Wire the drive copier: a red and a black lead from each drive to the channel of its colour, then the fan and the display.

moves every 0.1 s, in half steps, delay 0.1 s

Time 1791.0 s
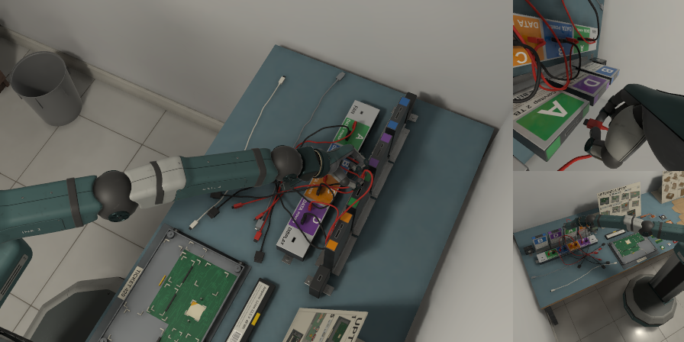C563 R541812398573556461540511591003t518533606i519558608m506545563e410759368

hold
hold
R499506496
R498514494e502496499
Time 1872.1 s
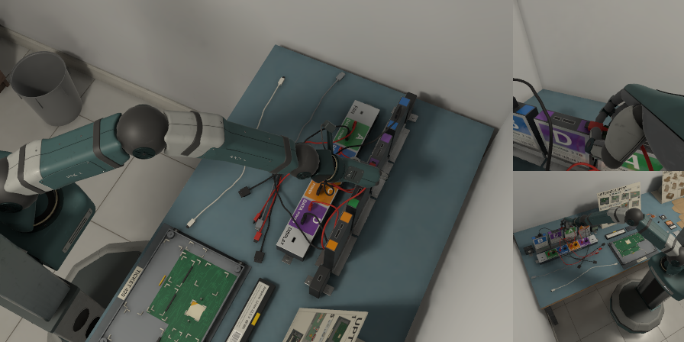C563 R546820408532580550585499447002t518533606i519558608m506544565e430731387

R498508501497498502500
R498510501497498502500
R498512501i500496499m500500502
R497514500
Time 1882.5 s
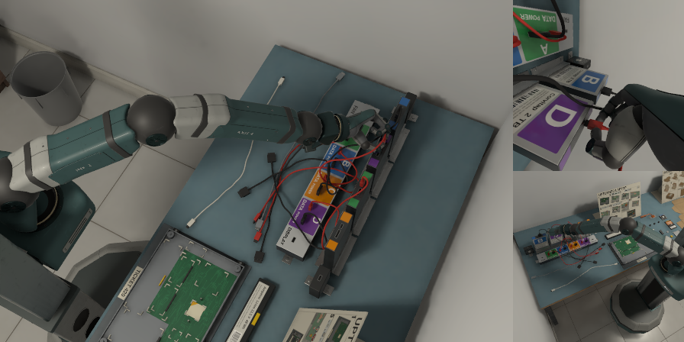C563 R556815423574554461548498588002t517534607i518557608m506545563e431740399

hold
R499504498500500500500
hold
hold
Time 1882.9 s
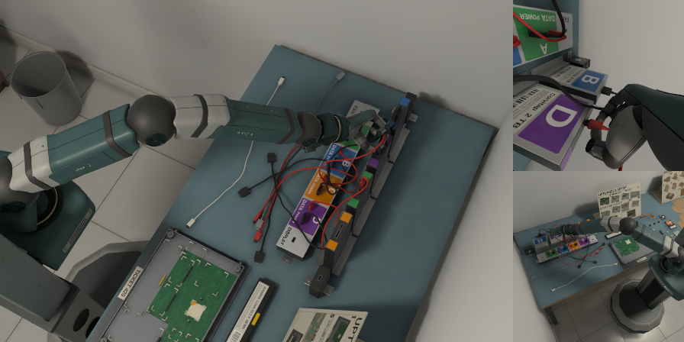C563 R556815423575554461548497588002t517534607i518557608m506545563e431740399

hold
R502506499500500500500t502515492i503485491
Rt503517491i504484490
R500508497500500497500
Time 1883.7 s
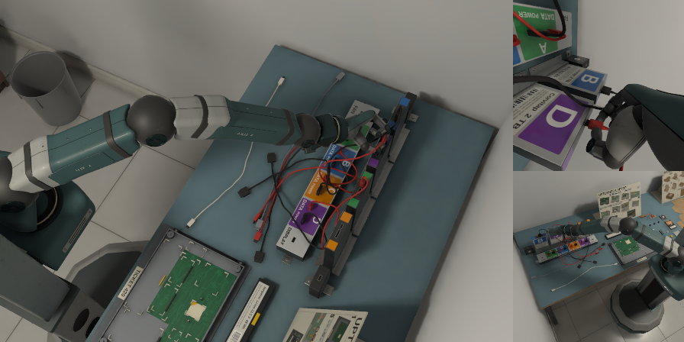C563 R556816423576553461548495588001t516534606i518557608m506545563e431740399

R500514497500500500500
R500516497502500499500
R499516498
R499516498500500500500
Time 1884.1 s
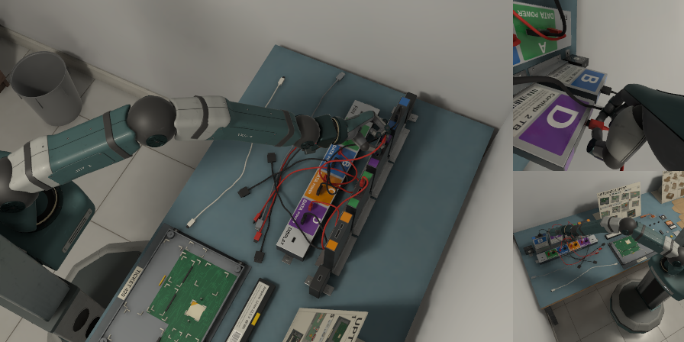C563 R556816423576552462548494587001t515534606i518557608m506545563e431741399

R499516498
hold
hold
Rt504518490i504482488
R499518498t504519489i504481487
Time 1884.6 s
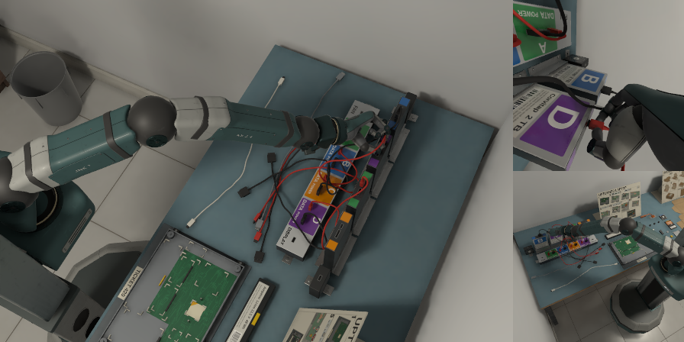C563 R556816423576552462548493587001t515534606i518557608m506545563e431741399

R499518498500500500500
R500520497
hold
R499520498500500503500
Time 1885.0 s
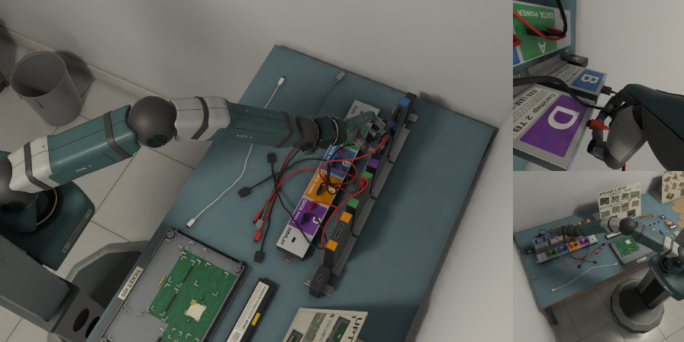C563 R556817423577552462548492587001t515535606i519557608m506545563e432741399

hold
hold
R499520498500500500500t506521487i505479485
hold
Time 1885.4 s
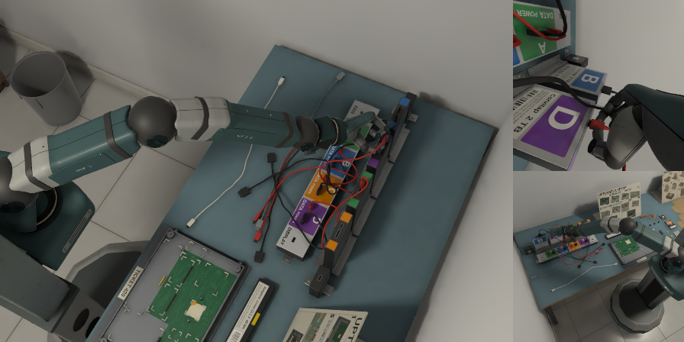C563 R556817423576552462549492587001t514535606i519557608m506545563e432741399

R497520500499500498500t506522487i505478485
R498520501
R498522501
hold
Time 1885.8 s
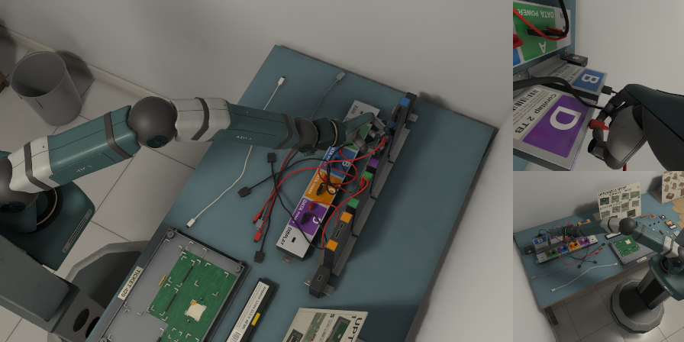C563 R556817422577551462548491587001t514535606i518557608m506545563e432742399

R500520500498500501500
hold
hold
R500514500
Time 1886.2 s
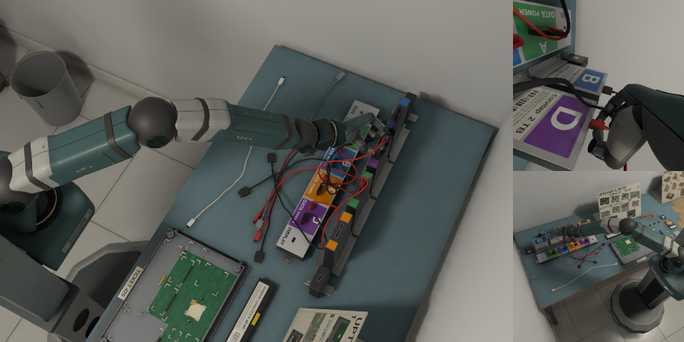C563 R556817422577551462548491587001t514535606i518557608m506545563e432742399

R500510500500500500500
R500506500t505516491i504484489m500500502
R500502500t504504497i501497496m500499507
Rt503496501i500506499m500499507
Rt502494502i499507500
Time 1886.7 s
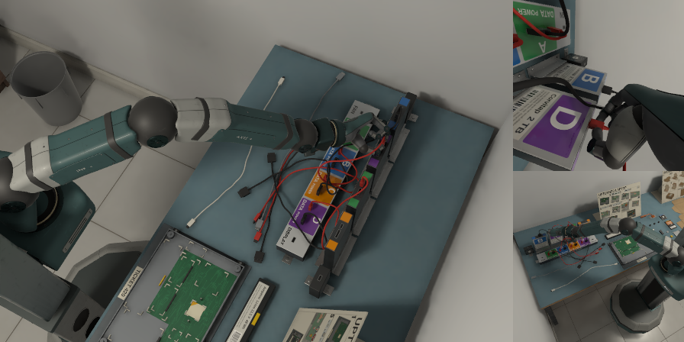C563 R556817422577551462549490587002t516534606i518559607m506543568e432741398

Rt502494502i499507500
Rt501497500i499504500m500500505
Rt500500499i500501500
hold
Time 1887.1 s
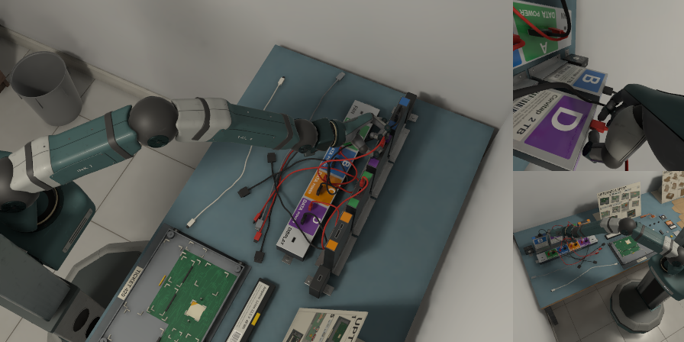C563 R556818423578551462548491587010t518529607i517565607m506543573e432741399

Ri500499500
hold
R498498501t500498500i500501500
R491486504
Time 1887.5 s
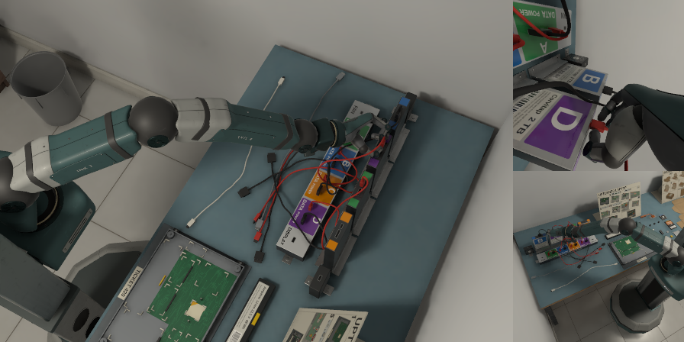C563 R556817423578551462548491587009t518529606i518564608m506543574e432741399

R481474509500498500500
R473460514
R465450513501498502500
R459442488508504504500
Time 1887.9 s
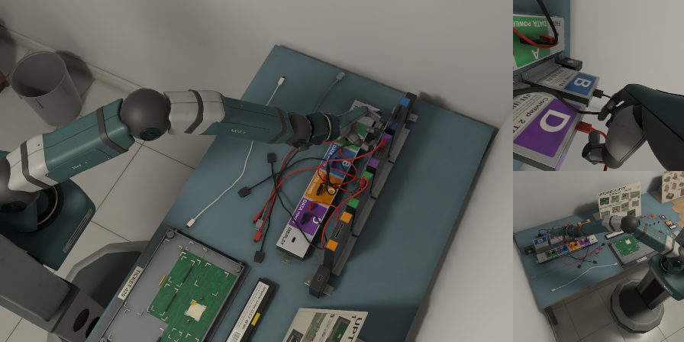C563 R550810425578551464547490588011t518528606i518566608m506543574e428732399

R455440459514512509500
R453446433519518513500
R455458419522522516500
R455466411522524516500
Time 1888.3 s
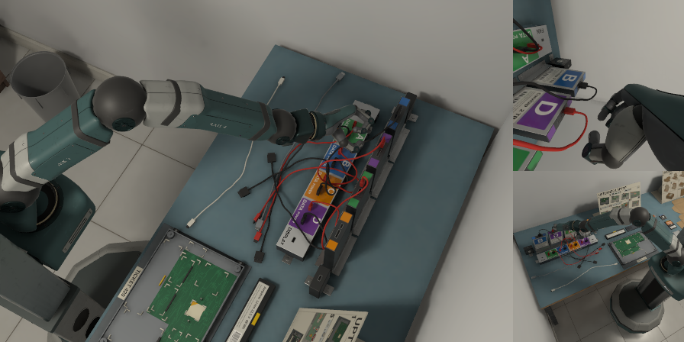C563 R540799413569562463557483580012t518528606i518566608m506543574e420716393

R454470410522524516500
R452472411523526515500
R454476413522526513500
R458482412521526512500
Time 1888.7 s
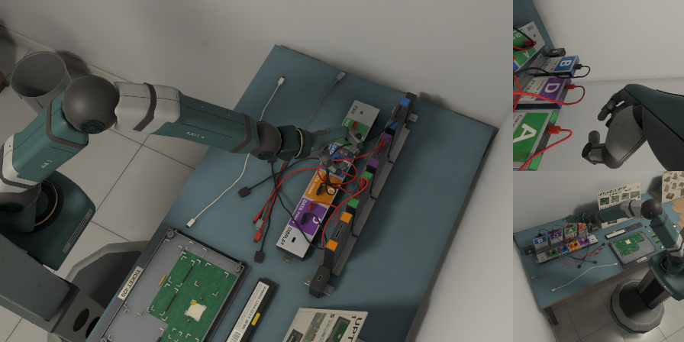C563 R530793395556574463573478565012t518528606i518566608m506543574e411705386

R462486411521528512500
R465490412521528512500
R471494412521528512500
R477496410520528510500
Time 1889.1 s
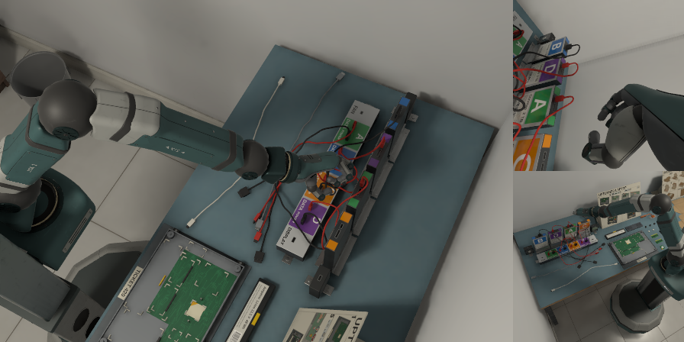C563 R521792378542584466586476545012t518528606i518566608m506543574e406699379

R480498408519528509500
R482500407519528509500
R483502406519530509500
R482500407518530507500
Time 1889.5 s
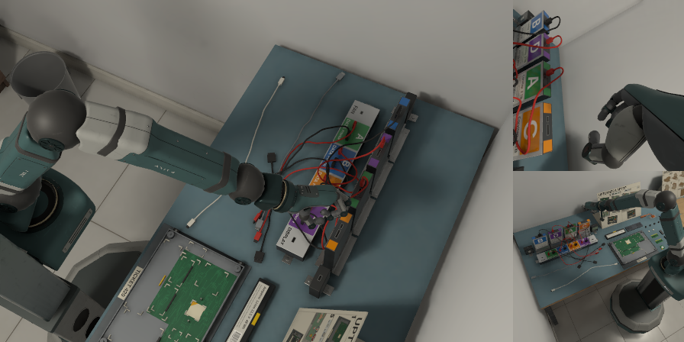C563 R517792359529591471595476522012t518528606i518566608m506543574e404698373

R480500408518530507500
R476500409519530506500
R476500416516528505500
R484500445510518503500
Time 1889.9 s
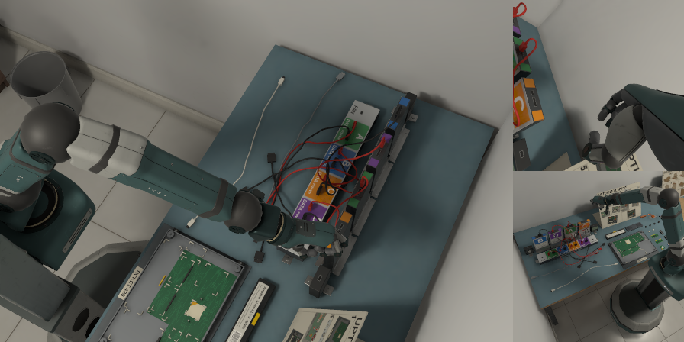C563 R512792341520596478598479498012t518528606i518566608m506543574e402698367

hold
hold
hold
hold
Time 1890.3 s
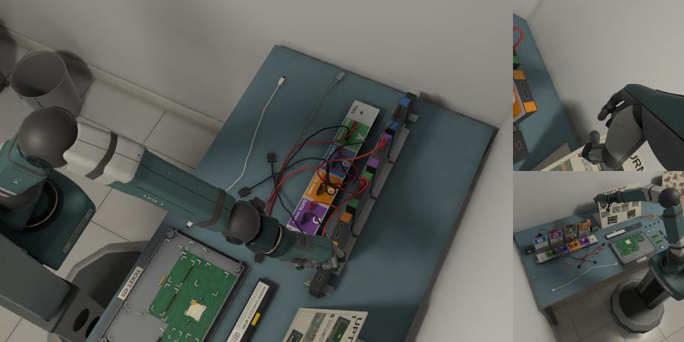C563 R511792338519596479598480495012t518528606i518566608m506543574e402698366

hold
B502500500
B509500500
B519500500
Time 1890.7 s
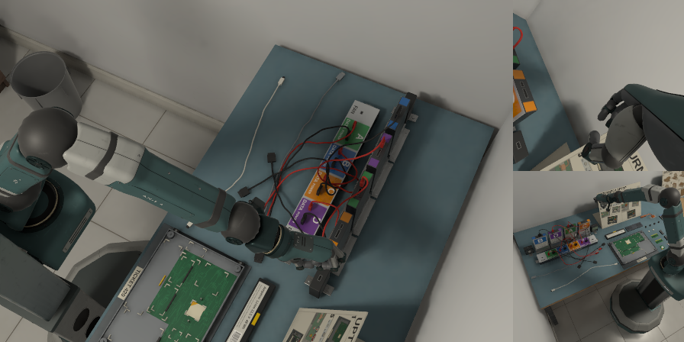C563 R512792339519596479598480495012t518528606i518566608m506543574e403698367

R501500504 B530500500
B539500500
B547500499
B555500499
